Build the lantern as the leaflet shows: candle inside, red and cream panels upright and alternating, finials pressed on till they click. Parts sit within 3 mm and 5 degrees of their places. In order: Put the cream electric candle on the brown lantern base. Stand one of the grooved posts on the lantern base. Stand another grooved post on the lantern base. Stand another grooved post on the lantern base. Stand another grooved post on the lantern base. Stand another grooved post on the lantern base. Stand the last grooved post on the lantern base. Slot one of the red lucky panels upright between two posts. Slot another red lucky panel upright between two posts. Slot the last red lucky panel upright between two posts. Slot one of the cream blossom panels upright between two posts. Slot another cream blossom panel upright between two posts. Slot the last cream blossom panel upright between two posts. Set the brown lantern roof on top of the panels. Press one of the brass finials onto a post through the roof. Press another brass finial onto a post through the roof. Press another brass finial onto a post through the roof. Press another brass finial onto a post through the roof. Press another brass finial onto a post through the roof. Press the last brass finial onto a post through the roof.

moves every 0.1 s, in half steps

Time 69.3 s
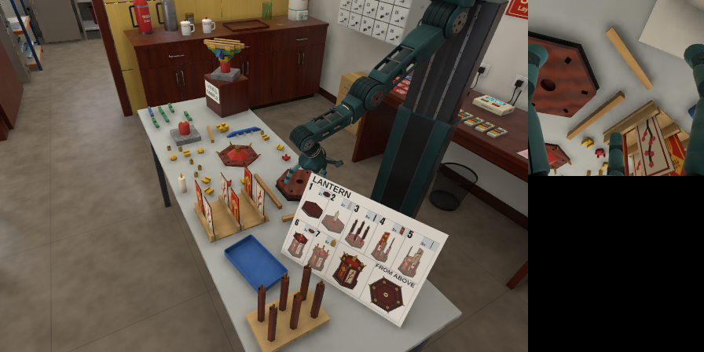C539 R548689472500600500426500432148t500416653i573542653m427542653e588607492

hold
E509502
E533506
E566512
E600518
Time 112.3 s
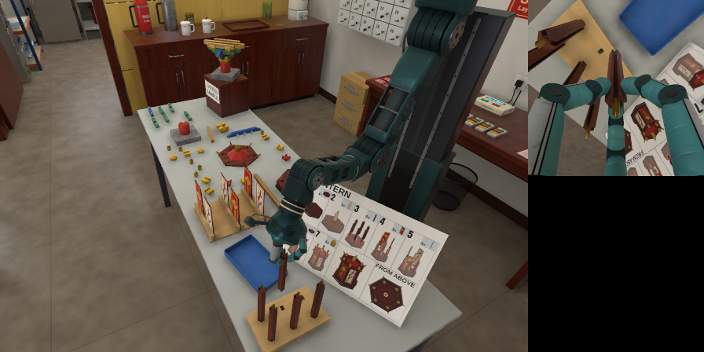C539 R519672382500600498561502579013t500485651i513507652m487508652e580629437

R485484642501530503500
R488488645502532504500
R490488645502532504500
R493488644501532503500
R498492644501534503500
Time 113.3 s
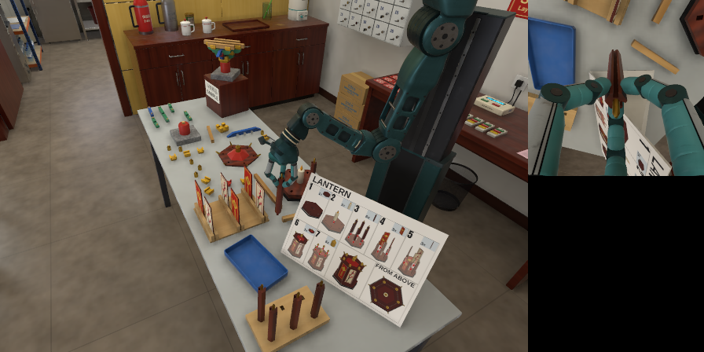C539 R521669455498600498595503532013t500485651i513507652m487508652e600636460

R544510639503534495500i471482478
R548512636502534497500
R548512629504534498500
R542514607504528498500
R533518584504522498500
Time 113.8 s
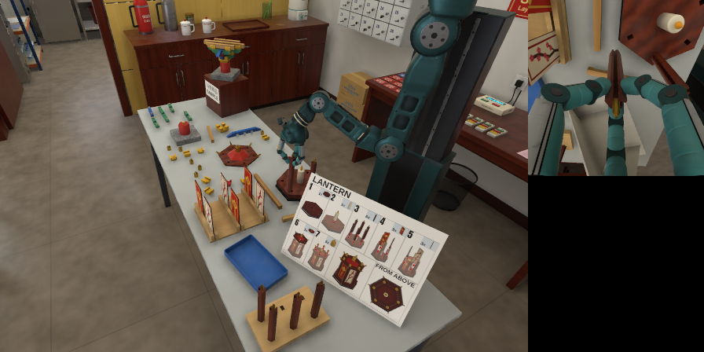C539 R533671487500600499600500504013t500485651i513507652m487508652e606637462

R518524549503514499500
R508526523
R501518505
hold
hold
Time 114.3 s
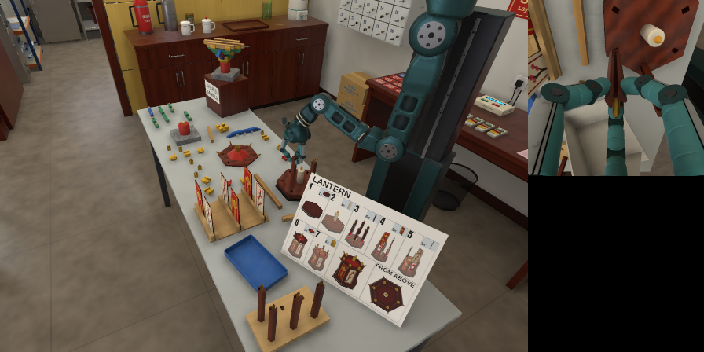C539 R535676494501600500600499497013t500485651i513507652m487508652e607637461

hold
Ri471482478m529484478
R502504501i471482478
R502508501i471482478
R502510501i471482478
R500508500i471482478
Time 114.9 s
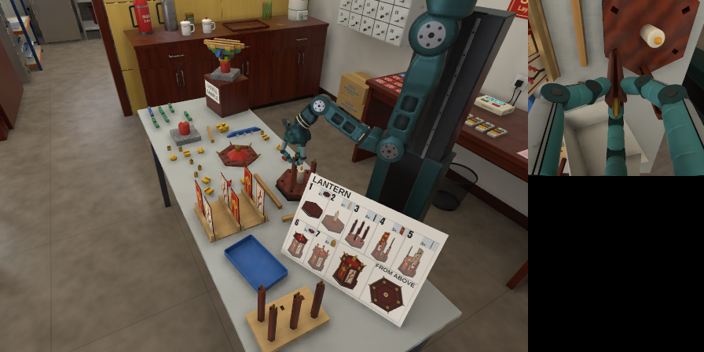C539 R535677494501600500600499497013t500485651i513507652m487508652e607637461

R500510500i471482478
R500510500i471482478
R500510500i471482478
R500510500i472482478
R500510500i472482478
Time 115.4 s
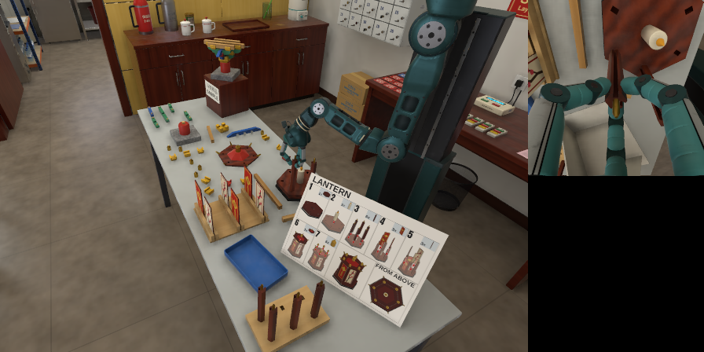C539 R535680494501600500600499497013t500485651i513507652m487508652e608637461

R500510500i472482478
R500510500i472482478
R500508500i472482478
R500504500i472482478
Ri472481478
Ri472481478
Ri472481478
Rt500512494i485490491m516491491
R500500500t500500501i499500500m501500500
Rt500499500i501500500m499500500
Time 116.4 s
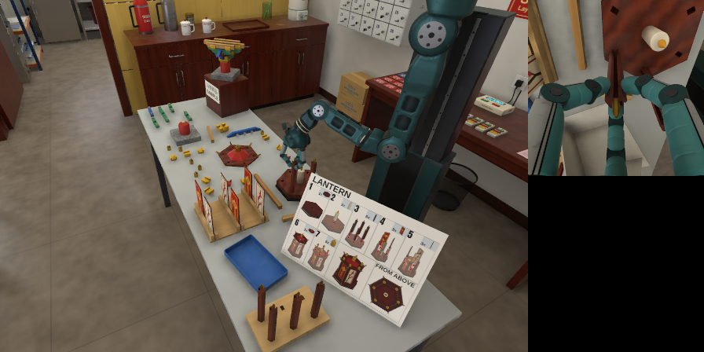C539 R535682494500600500600500497016t500483652i514508652m486508652e608637460

R500498500t500499500i501501500m499501500
R500490500t500498499i501501499m499501499
R499474502t500498499i502501499m498501499
R499456502t500491500i509505500m492505500
R500442500t500486501i513507501m488507501
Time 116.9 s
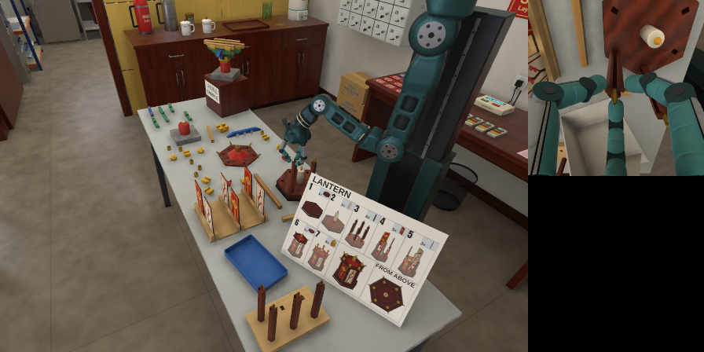C539 R535675494500600500600500497029t500477652i520511652m480511652e607637461

R495440485500492500500t500485501i514508501m487508501
R485446459499480497500
R470456427499466497500
R460462398499452497500t500498500
R454468379497444498500
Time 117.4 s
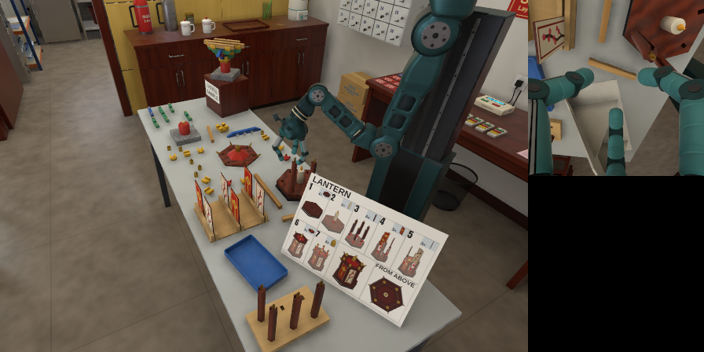C539 R529663478502600501597498525055t500464653i531518653m469518653e601636463

R452472371495440497500
R459480368495440497500
R470484365496440500500
R487494363496438500500
R506504362497436501500
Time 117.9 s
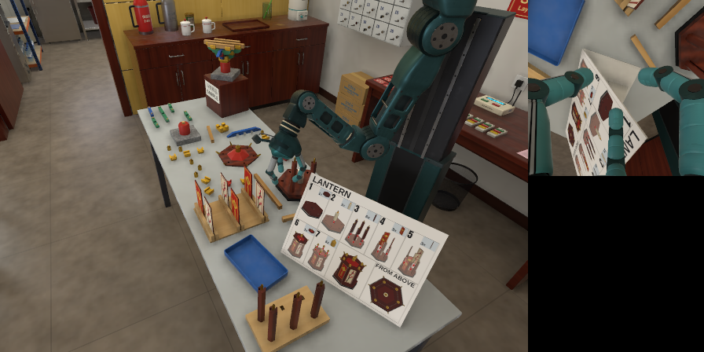C539 R522659444503600500570497571055t500464653i531518653m469518653e590634460

R521514360497436501500
R529518362497436501500
R532518364496436500500
R534520365496436500500
R535520363497438501500
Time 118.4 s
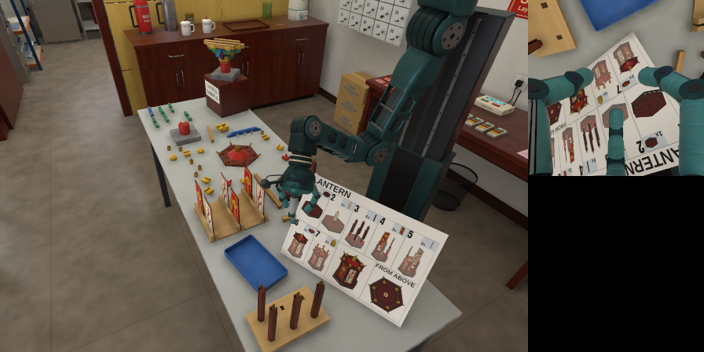C539 R529663409503600501521498598055t500464653i531518653m469518653e587633451

R535520363497438501500
R537518364495438501500
R540520364495438501500
R539520372497444501500
R536518387497450501500
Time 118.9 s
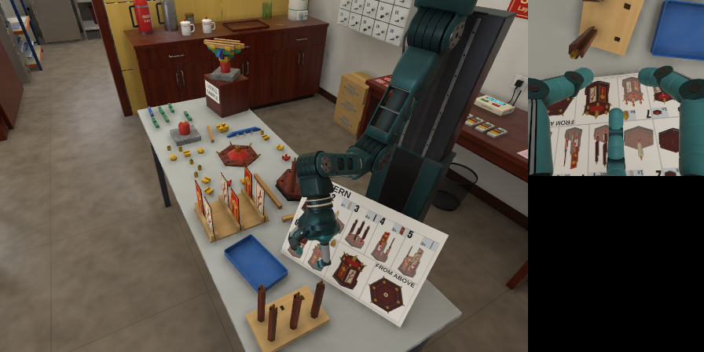C539 R539668375501600502469499595055t500464653i531518653m469518653e581628435

R529516410497460501500
R518512441497474501500
R509508468497486501500
R504504489497494501500
hold
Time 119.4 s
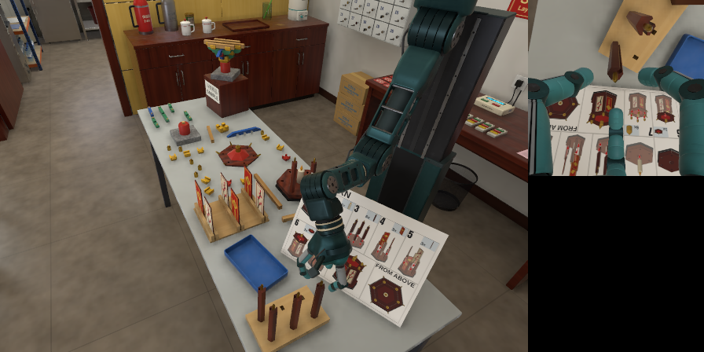C539 R543671364500600501453500588055t500464653i531518653m469518653e579624427

hold
hold
hold
R499512497t500503500i497498500m503498500
R501526498t500509500i492495500m508495500
R501548498t500512500i489494500m511494500
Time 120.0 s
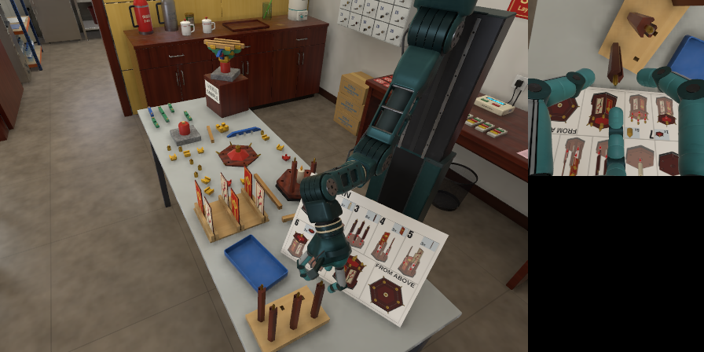C539 R543673364500600500453500588049t500467653i528516653m472516653e579624427

R500564500t500512500i489493500m511494500
R500558500t500512500i489493500m511493500
R500538500t500512500i488493500m511493500
R500522500t500504499i494497498m506497498
R502512501t500512494i484491491m516491491
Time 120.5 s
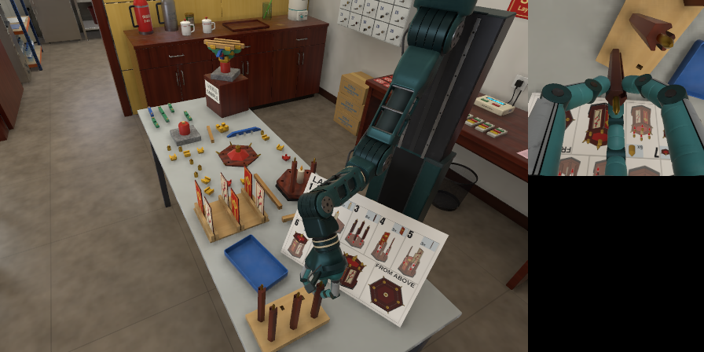C539 R543685364500600500453500588016t500483653i514508654m486508654e579624427

Rt500520488i475485481m526485481
Rt500525486i470483477m530482477
Rt500524486
hold
hold
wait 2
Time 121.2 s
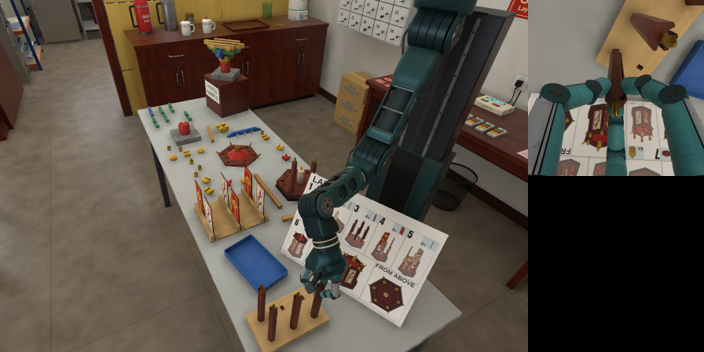C539 R543685364500600500453500588013t500485651i513507652m487507652e579625428

R500486500
R499468502
R492452509500504500500
R485446526500512500500
R472448560498526499500
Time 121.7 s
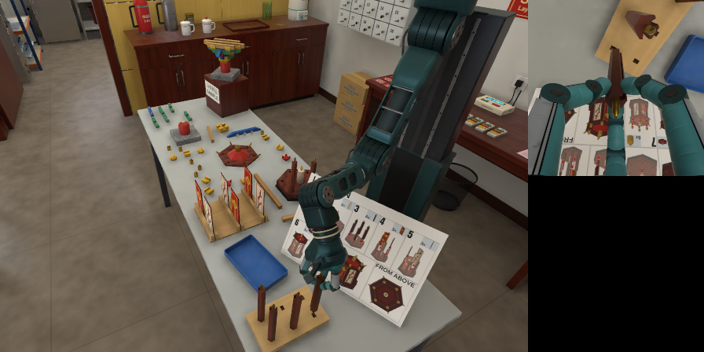C539 R541677366500600500456500590013t500485651i513507652m487507652e580625429

R458456593498540499500
R448468618498548499500
R446476626500552500500
R447482628501554503500
R447484628501554503500
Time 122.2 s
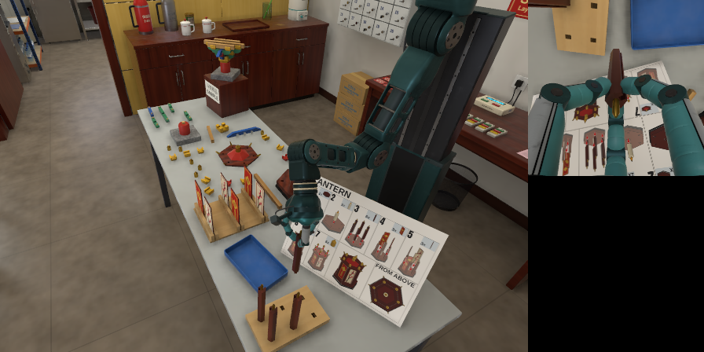C539 R529668394499600498496502600013t500485651i513507652m487507652e583631445

R449484628500554504500
R452484631500556504500
R458486633501558503500
R463488636502558501500
R476496637502556497500
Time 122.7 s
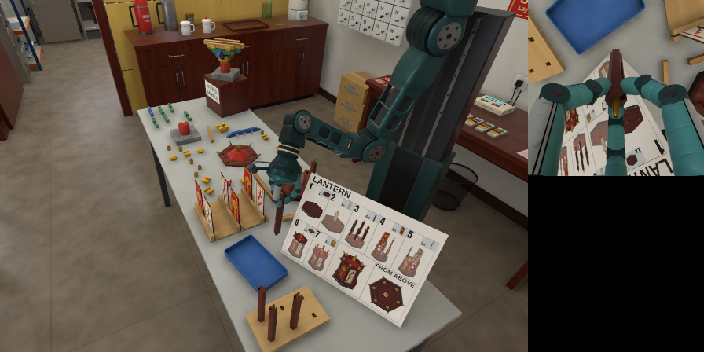C539 R518665428496600498545504589013t500485651i513507652m487507652e587634456

R492502638503556490500
R505508639503556488500
R514510640502556489500
R518512640503556495500
R518514640504556498500
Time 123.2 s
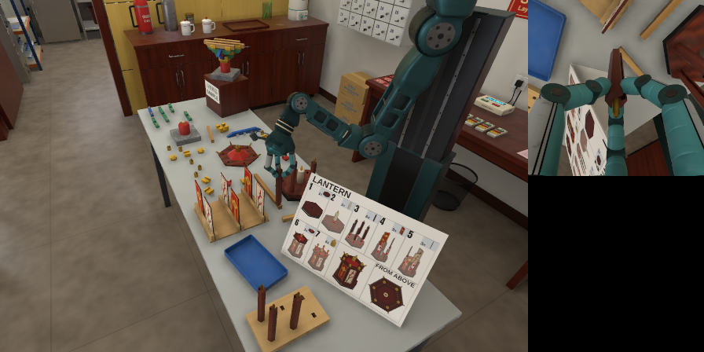C539 R519666464503600498582499557013t500485651i513507652m487507652e591635463

R517516639503554502500
R517518639505554503500
R518518637505554503500
R519516631503550502500
R518518612503542502500
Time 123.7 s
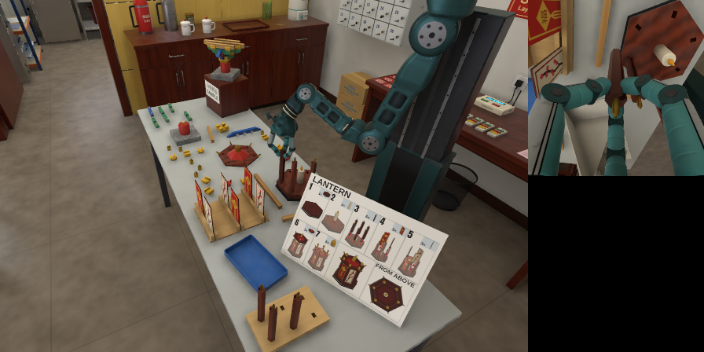C539 R524670498501600498599500513013t500485651i513507652m487507652e594635469

R515520585504532500500
R510524547503520499500
R504524521
R502516504
R500506500
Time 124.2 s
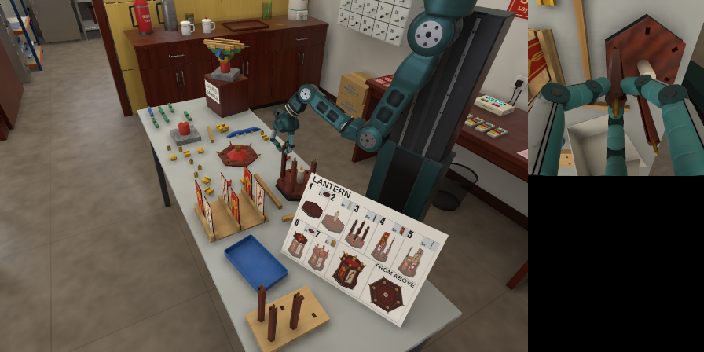C539 R526675511501600499600499497013t500485651i513507652m487507652e594635472

hold
hold
hold
R498502499
R498506499
R498508499
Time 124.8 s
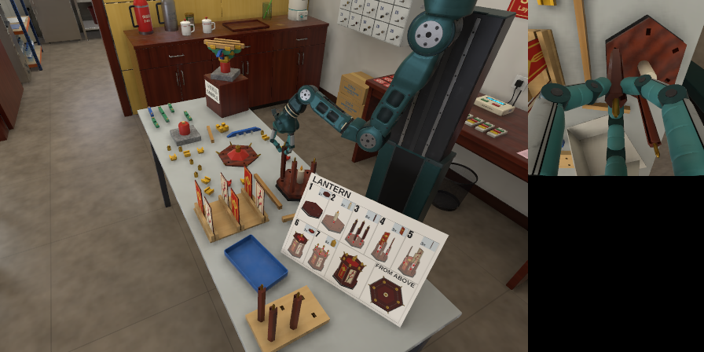C539 R526676510500600500600500497013t500485651i513507652m487507652e594635471

R500510500i472483479m529482478
R500510500i472483479m529482478
R500510500i472483479m529482478
R500510500i472483479m529482478
R501510498i472483479m529482478
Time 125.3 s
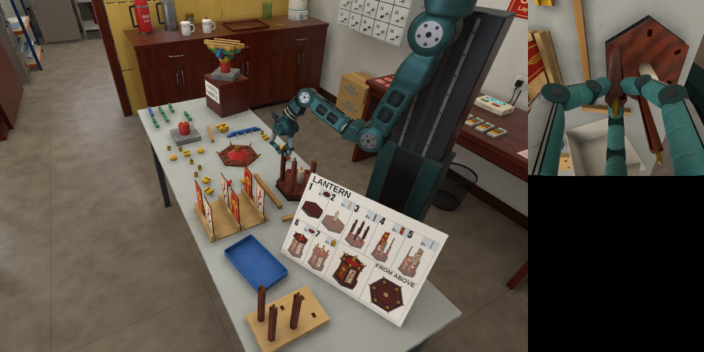C539 R526679511501600500600499498013t500485651i513507652m487507652e594635471

R501510498i472483479m529482478
R500510500i472483479m529482478
R500510500i472483479m529482478
R500510500i472483479m529482478
R500506500i472483479m529482478
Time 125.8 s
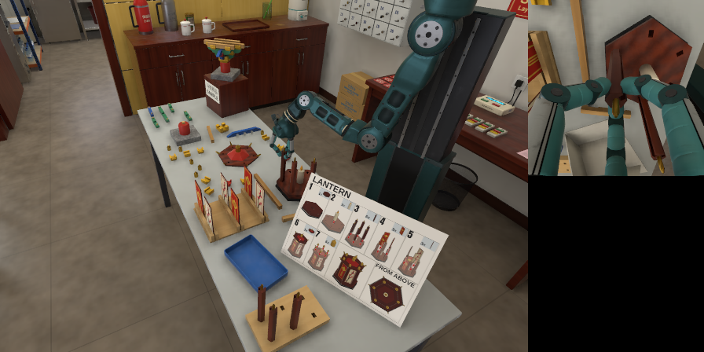C539 R526682510501600500600499497013t500485651i513507652m487507652e595635471

Ri472483479m529482478
Ri472483479m529482478
Ri472483479m529482478
Rt500518490i478487485m522486484
Rt500506497i492495496m508495496
Rt500499500i501500500m499500500
R500498500t500499500
R500496500t500499500i501501500m499501500
R500482500t500498500i501501500m499501500
R500466500t500494500i505503500m495503500
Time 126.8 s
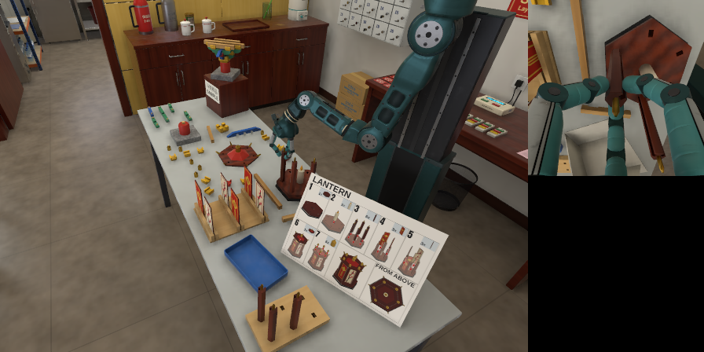C539 R526680510501600500600499498019t500482652i515509652m485509653e595635471

R500448500t500488500i511506500m490506500
R499440495t500484500i514508500m486508500
R495444472501494498500i512507500m488507500
R492458442501488498500t500493500
R485474406501480498500
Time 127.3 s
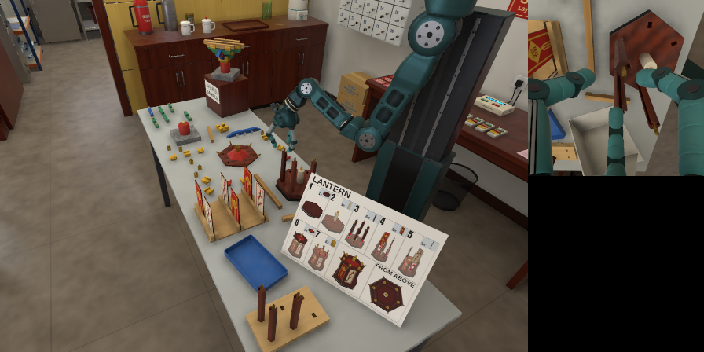C539 R525667505501600500600499502053t500465652i530517652m470517653e593634471

R481484378499474497500
R476496366499470497500
R472504364498470499500
R471510363497470498500
R473510362496470500500
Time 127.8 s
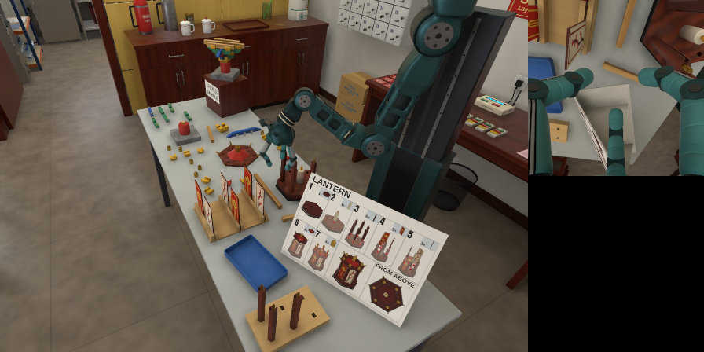C539 R519666472502600501596497526055t500464652i531518652m469518653e593635463

R473508362496470500500
R474508360496470500500
R474508360497470501500
R474508360497472501500
R477506360497472501500
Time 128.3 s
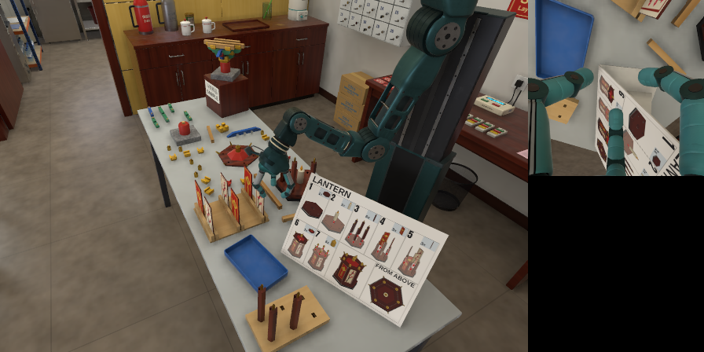C539 R513668436503600501586497551056t500464652i531518652m469518653e587634456

R477506360497472501500
R479506361497472501500
R479506361497474501500
R480504359497474501500
R483502358496476502500
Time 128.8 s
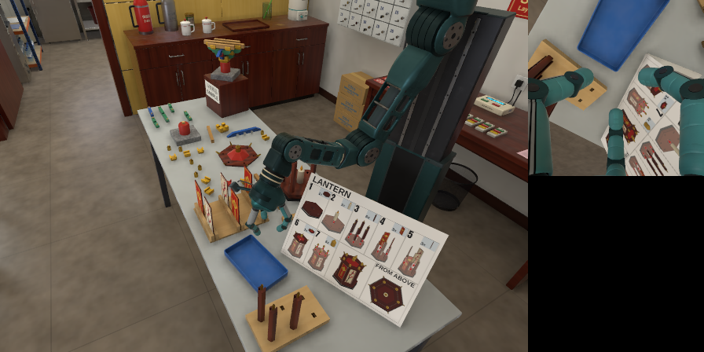C539 R507670400503600501572497570056t500464652i531518652m469518653e575628442

R484502359498476503500
R485502362498476503500
R490502374498478503500
R493502392498482503500
R497500422498486503500
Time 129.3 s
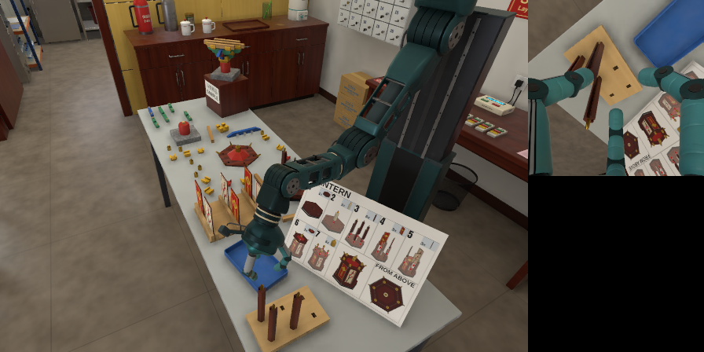C539 R505670367501600501557498582056t500464652i531518652m469518653e565615423

R496500451
R499500478497496501500
hold
R499500502
hold
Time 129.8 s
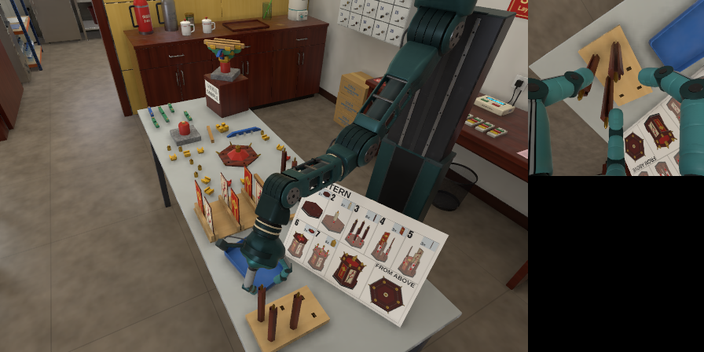C539 R505670361500600500553500585056t500464652i531518652m469518653e563611419

hold
hold
R500512500t500505500i495497500m505497500
R500528500t500511500i490494500m510494500
R500550500t500511500i490494500m511494500
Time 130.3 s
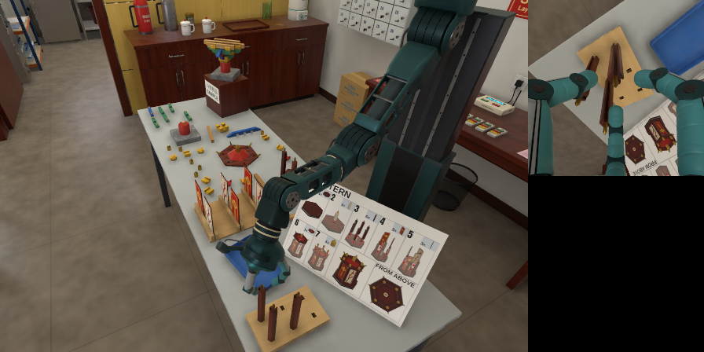C539 R505674361500600500553500585041t500471652i525514653m475515653e563611419

R500562500t500511500i490494500m511494500
R500556500t500511500i489494500m511494500
R501538498t500511500i489494500m511494500
R500522500t500502499i496498498m504498498
R500512500t500510495i487492492m514492492
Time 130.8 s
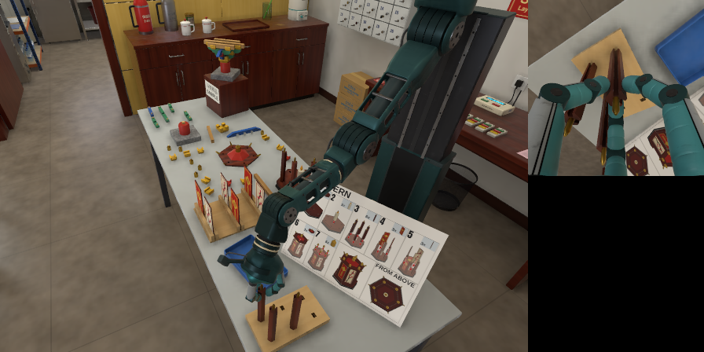C539 R505685361500600500553500585017t500483652i514508652m486508653e562608418

Rt500519489i476486483m525486482
Rt500524486i471483478m530483477
R500502500m529483478
Rt500522487i472484479
hold
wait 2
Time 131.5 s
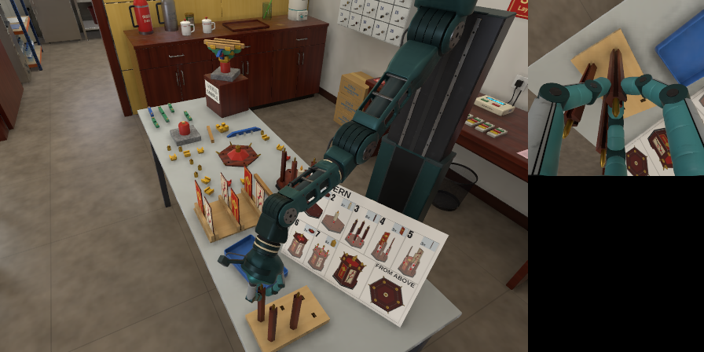C539 R505685361500600500553500585013t500485651i513508651m487507651e561608418

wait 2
R500488500
R499474502
R498454508502496501500
R496444523505490503500
R490440554512472507500
